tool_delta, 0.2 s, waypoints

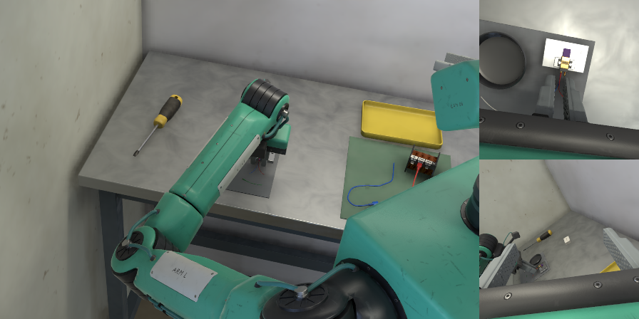R 485 708 1122, -87 10 48, 49 34 81, 110. L 122 934 1042, 6 95 29, 98 0 -20, 12. Camera 961, 6 67 74, 100 -9 0

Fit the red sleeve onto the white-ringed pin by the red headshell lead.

R500500500500500500500 L500500484500501500511
